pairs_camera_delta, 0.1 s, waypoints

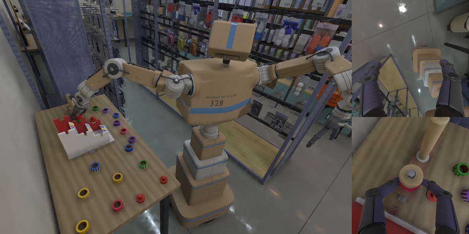R -627 -6 1129, -54 47 70, 49 -50 71, 38, tips 0 -28 145, 0 27 146. L 658 110 802, -5 80 60, -94 17 -30, 126, tips 0 75 146, 0 -74 147. Base. Camera 772, 5 -80 -60

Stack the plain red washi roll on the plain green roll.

R: position x=+0 y=-1 z=+0 rotation rx=+0.4 ry=-0.2 rz=-0.5 grip=-14 thumb thumb_x=+0 thumb_y=+9 thumb_z=-2 index index_x=+0 index_y=-11 index_z=-3 | L: position x=+0 y=+0 z=-1 rotation rx=-0.1 ry=+0.0 rz=+0.0 | base forward=+0 left=+0 turn_left=+0.0
